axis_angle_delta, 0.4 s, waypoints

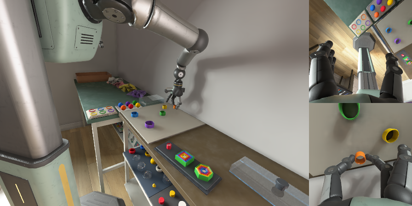R 568 -402 57, 3 2 -100, 81 59 4, 22, tips 0 -21 144, 23 91 138, 0 18 146, -23 92 138. L 395 116 440, 0 0 -100, 0 -100 0, 126, tips 0 76 145, 23 -74 147, 0 -74 147, -23 -74 147. Camera -372 -467 435, 91 21 -36, 24 -97 4

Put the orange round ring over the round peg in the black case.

right position: -8.7 -0.5 1.8; rotation: 0.13 0.29 -0.95 0.9; gripper: 0.7; thumb: 0.0 0.9 -0.3; index: 0.0 -1.1 0.6; middle: 0.0 -1.2 -0.4; ring: 0.0 -0.9 0.5
left position: 0.0 -0.1 0.0; rotation: -0.41 -0.43 0.80 0.1
